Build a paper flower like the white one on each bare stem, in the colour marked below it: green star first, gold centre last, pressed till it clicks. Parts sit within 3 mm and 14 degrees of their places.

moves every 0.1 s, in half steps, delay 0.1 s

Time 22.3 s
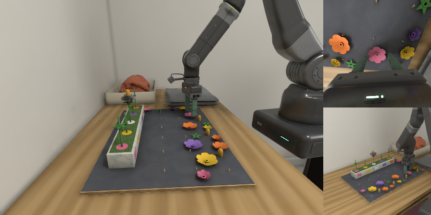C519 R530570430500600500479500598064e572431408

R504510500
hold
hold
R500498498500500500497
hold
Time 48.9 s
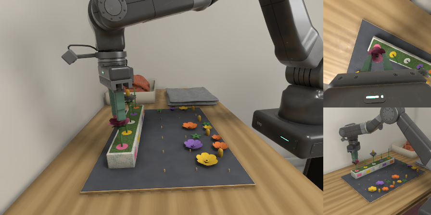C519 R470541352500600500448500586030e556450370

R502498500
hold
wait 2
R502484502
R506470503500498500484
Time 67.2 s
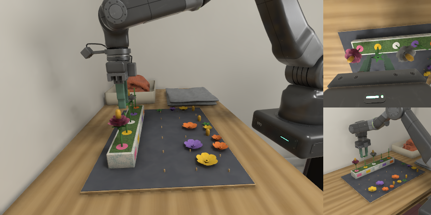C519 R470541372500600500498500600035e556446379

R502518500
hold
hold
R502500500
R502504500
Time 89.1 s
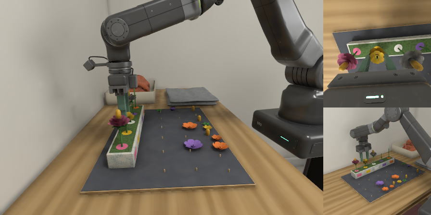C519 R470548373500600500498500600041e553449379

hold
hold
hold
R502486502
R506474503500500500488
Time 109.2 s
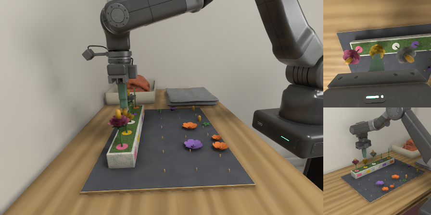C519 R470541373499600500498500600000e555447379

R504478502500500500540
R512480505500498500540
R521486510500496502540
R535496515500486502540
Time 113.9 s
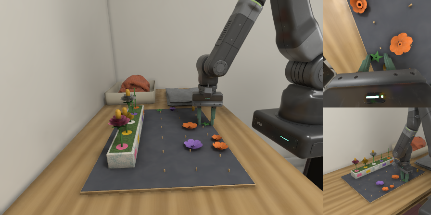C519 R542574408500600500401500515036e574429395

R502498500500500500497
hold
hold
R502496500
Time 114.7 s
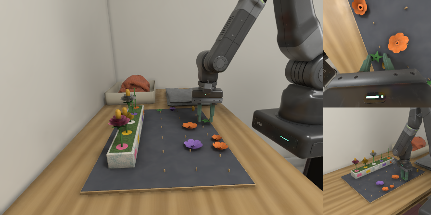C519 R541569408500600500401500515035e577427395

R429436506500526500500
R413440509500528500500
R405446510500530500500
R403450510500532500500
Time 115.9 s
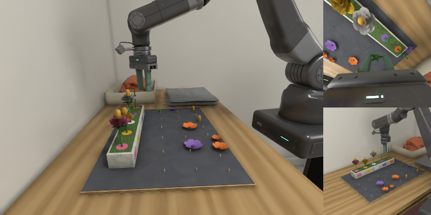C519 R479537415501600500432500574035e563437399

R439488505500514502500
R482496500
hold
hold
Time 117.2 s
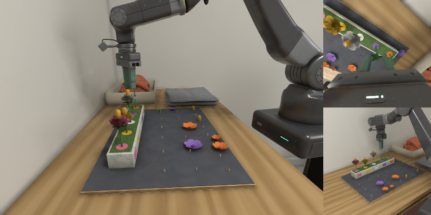C519 R468535416500600500439500579035e554445400

R506534497
R504538496
R502530498
R504518498
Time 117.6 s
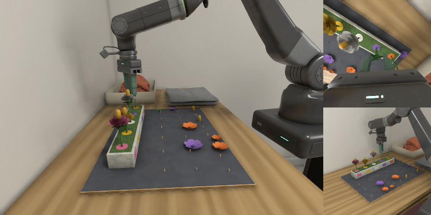C519 R469542415500600500439500579035e553446400

hold
hold
R500498500
hold
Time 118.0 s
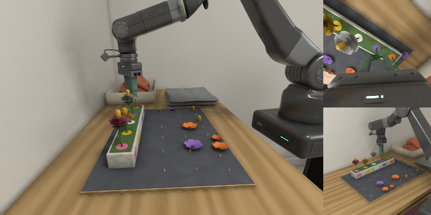C519 R469544415500600500439500579035e552447400

R502502500500502500500
R502504500
R502506500
R502504500
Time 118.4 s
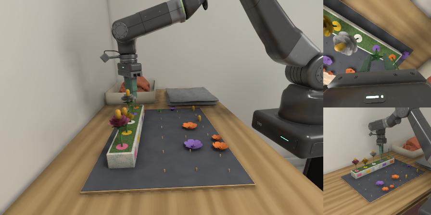C519 R469545415500600500440500580035e552447400

R502504498
R502504498
R502514500
R502524500
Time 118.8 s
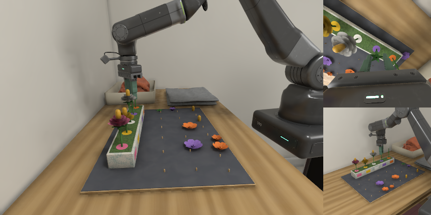C519 R469546415500600500440500580035e551448400

R502532500
R502532500500500500508
R502520500
hold
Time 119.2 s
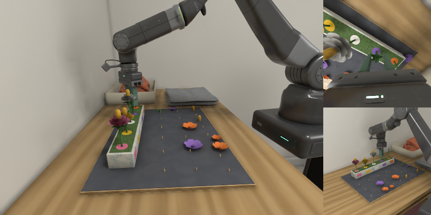C519 R469553415500600500440500580035e549450400

hold
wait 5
R500498498
hold
hold
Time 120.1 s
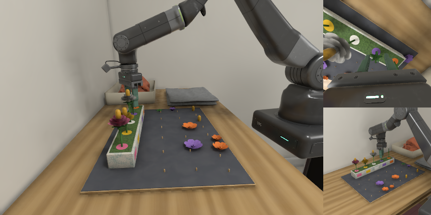C519 R468553415500600500440500580043e549450400

hold
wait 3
R502486498
R504470498500500500521
R509448493
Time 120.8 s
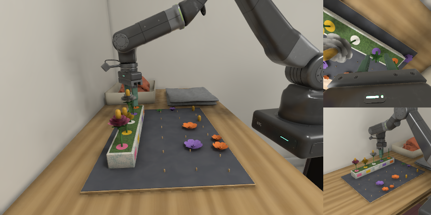C519 R468551415500600500440500580043e549450399

R519438484500498500500
R541444465
R561462449
R572486438500498500500
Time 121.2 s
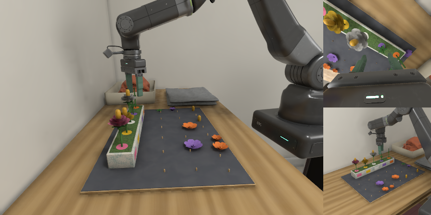C519 R475540410500600500439500579064e556443398

R576508434
R576522434
R576530436500498500500
R574536438
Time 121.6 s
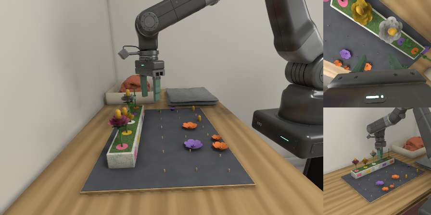C519 R491542395500600500438500579064e567434391

R571540440
R569544440500498500500
R569546442
R567548444
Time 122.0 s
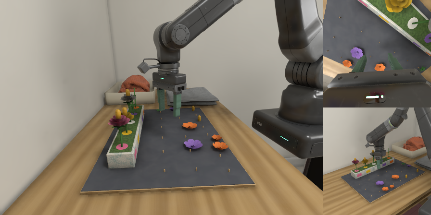C519 R506552382499600500437499578064e574430385

R565550443500498500500
R563548447
R556542457
R532530475
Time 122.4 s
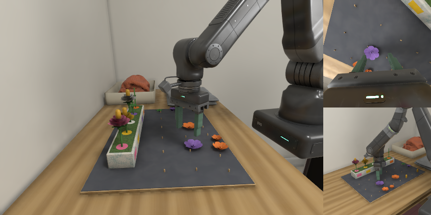C519 R520563370499600501436499577064e576431377

R511518493
R502508500498500498500
hold
hold
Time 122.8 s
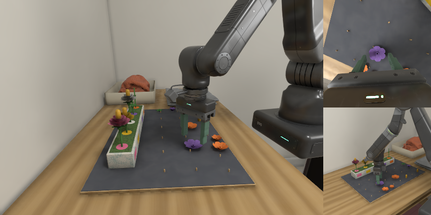C519 R522567367500600500436500577064e575432374

hold
hold
R502498502
hold
R502500502
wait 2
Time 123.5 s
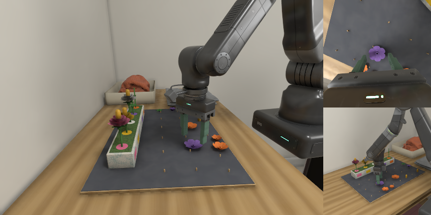C519 R522567367500600500436500577064e575432374

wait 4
R502512502
R502526502
R502528500
R502522500
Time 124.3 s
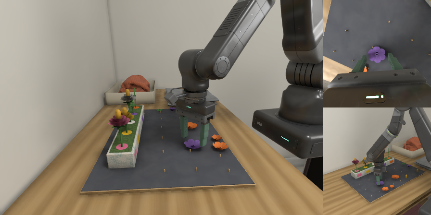C519 R522570368500600500436500577064e573434373

R502512500
hold
hold
R502498502500500502497
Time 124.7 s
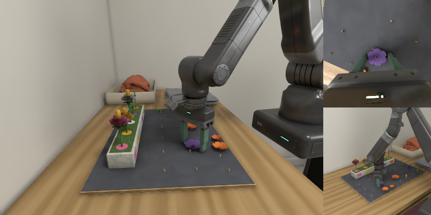C519 R522573367500600500436500577064e571436372

R502498502500500502496
R502498500500500500500
R502498500500500500497
hold
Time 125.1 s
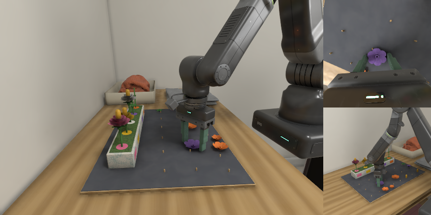C519 R522573368500600500436500577060e571435372

R502498502500500500497
hold
hold
R502498500
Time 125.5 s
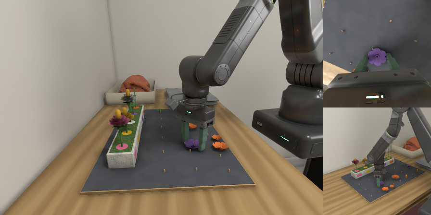C519 R522573368500600500436500577055e571435372

R502486500
R500468502
R491446513500502500500
R478428526500504500500
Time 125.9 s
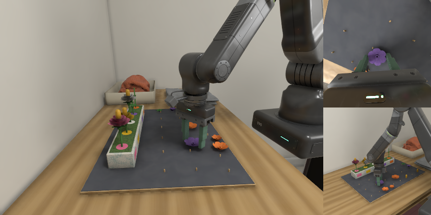C519 R522570368500600500436500577054e573434373

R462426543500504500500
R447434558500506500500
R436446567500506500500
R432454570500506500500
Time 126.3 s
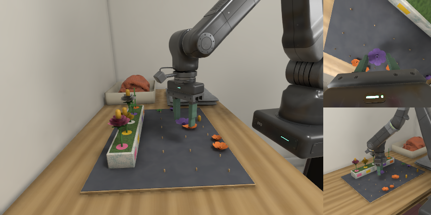C519 R514555376500600500439500579054e578429382

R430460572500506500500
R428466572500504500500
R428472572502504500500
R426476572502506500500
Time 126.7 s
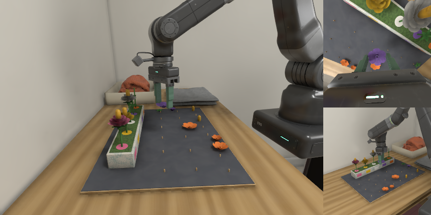C519 R498546392500600499442501582054e572431389

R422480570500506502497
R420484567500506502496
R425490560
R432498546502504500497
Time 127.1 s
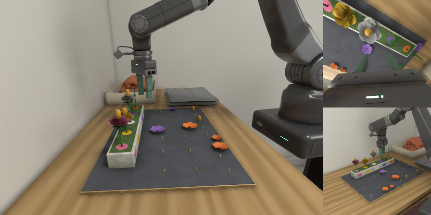C519 R481541408500600500446500584049e561438396

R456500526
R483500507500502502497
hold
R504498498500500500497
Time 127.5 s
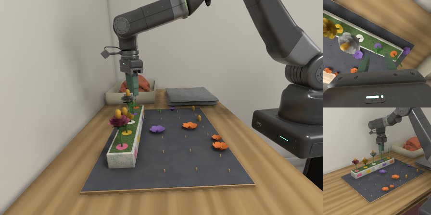C519 R470541414500600500448500585043e554445399

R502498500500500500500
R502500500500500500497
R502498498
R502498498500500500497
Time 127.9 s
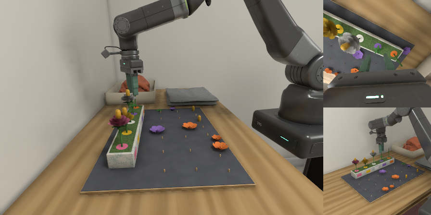C519 R470541414500600500448500585037e554445399

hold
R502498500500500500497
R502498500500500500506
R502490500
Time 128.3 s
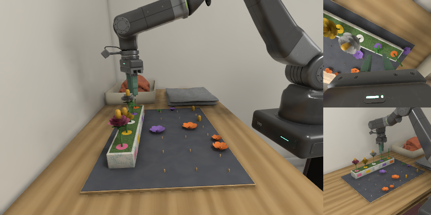C519 R470541414500600500448500585031e554445399

R504480498500500500532
R511484493500502500500
R521498484500506500500
R536516473500514500500
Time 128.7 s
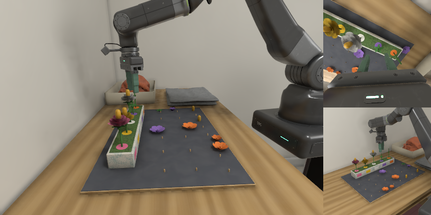C519 R471539414500600500448500586055e555444399

R549530464500522502500
R556544457500526500500
R560554455500528500500
R558562457500530500500
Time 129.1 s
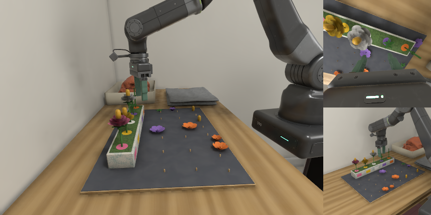C519 R481545406500600500462500592063e560439395

R554566460500530500500
R543566468500526500500
R530560477500524500500
R517544489500516500500
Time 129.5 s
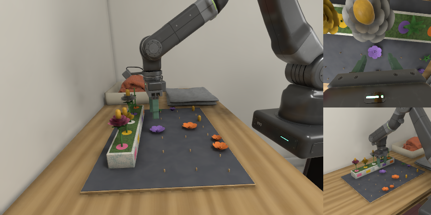C519 R492560398500600500482500598063e561439391

R506526497
R502510500
R502502500
hold
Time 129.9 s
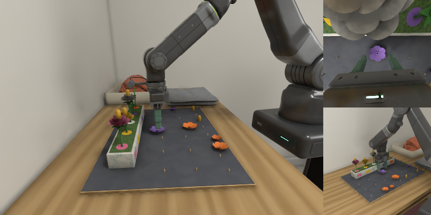C519 R494567396500600500490500599063e558442389

hold
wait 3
R502512502
R500526502
R500528500
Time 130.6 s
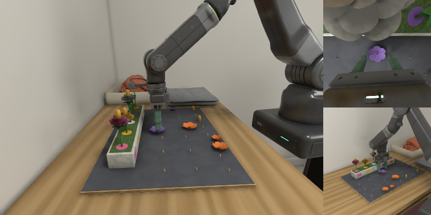C519 R494569396500600500489500599063e557442389

R500522500
R502512500
hold
hold
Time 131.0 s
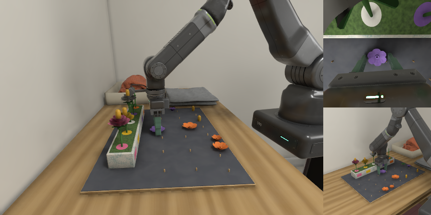C519 R493573396500600500489500599063e555445389

R502498500500500500497
hold
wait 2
R502498500500500500497
hold
